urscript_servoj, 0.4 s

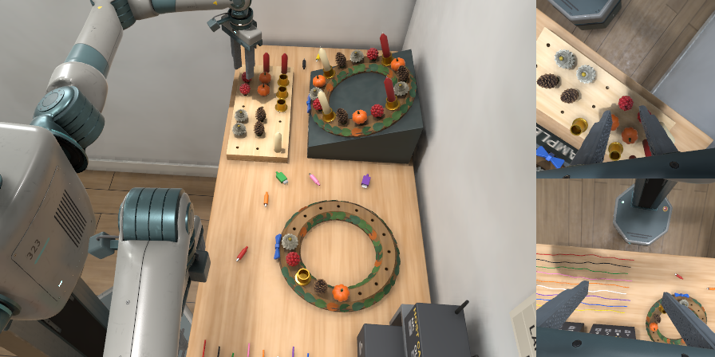R joints 114 30 -73 120 -57 103 -83, 412 -101 378, 0 0 -100, 0 100 0, 128. L joints 111 103 -104 100 -93 97 -134, 346 714 131, 0 0 -100, -75 66 0, 48. Torso joints 747. Base. Camera 578 -341 1091, -9 57 -82, 99 14 -1
servoj([1.9830, 0.5291, -1.2786, 2.0958, -0.9982, 1.7949, -1.4554]) # right
rq_move(0) # right
servoj([1.9401, 1.8000, -1.8148, 1.7441, -1.6292, 1.6980, -2.3410]) # left
rq_move(159) # left
set_torso([0.747])
set_base([0.000, 0.000, 0.0000])

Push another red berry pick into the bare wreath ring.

servoj([1.9834, 0.5280, -1.2786, 2.0953, -0.9977, 1.7950, -1.4548]) # right
servoj([1.9056, 1.8056, -1.8705, 1.7461, -1.6426, 1.6089, -2.3401]) # left
set_base([0.000, 0.000, 0.0003])
